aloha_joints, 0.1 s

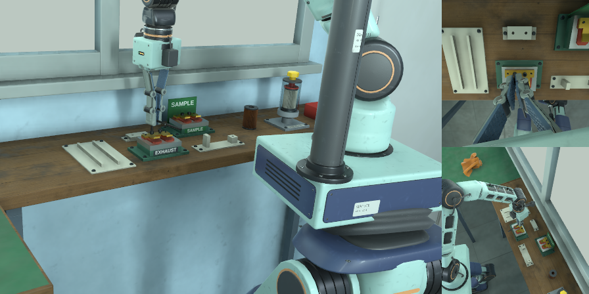R joints -64 32 -37 108 26 47 166, 417 265 88, 2 0 -100, 46 -89 1, 4. Torso joints 316. Camera -705 610 454, 85 -40 -35, -39 -92 8
[-1.116, 0.566, -0.647, 1.892, 0.450, 0.816, 2.892, 0.03, 0.316]

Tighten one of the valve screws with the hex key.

[-1.111, 0.555, -0.640, 1.892, 0.437, 0.819, 2.859, 0.00, 0.316]
